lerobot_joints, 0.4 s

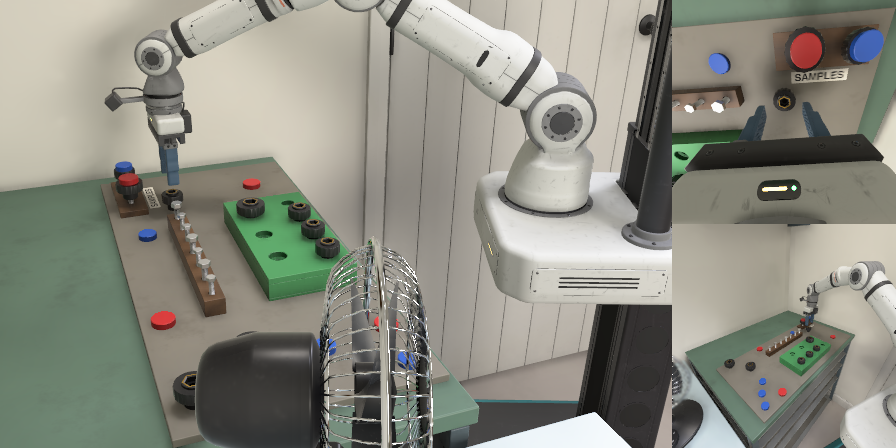R joints 5 52 65 0 62 -28, 745 -61 87, 0 0 -100, 38 -92 0, 52. Torso joints 463. Camera 423 1285 658, 1 -89 -45, -100 -1 1
{"j1.pos": 5.2, "j2.pos": 52.5, "j3.pos": 64.9, "j4.pos": 0.3, "j5.pos": 62.4, "j6.pos": -28.0, "grip.pos": 48, "t1.pos": 463.3}

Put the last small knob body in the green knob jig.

{"j1.pos": 5.3, "j2.pos": 54.5, "j3.pos": 65.8, "j4.pos": 0.3, "j5.pos": 59.5, "j6.pos": -28.1, "grip.pos": 48, "t1.pos": 463.3}
